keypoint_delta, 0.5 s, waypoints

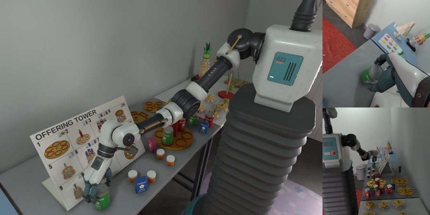R -177 647 490, 1 100 0, -48 0 -88, 67, tips 15 6 124, 24 88 125, 6 88 125, -10 40 66, -21 39 60. Base. Camera 721, 3 50 86, 100 -6 0

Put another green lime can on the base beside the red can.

R500500501495500490504499507t500505500i500495500m500495500r500500500l500500500 B500500500
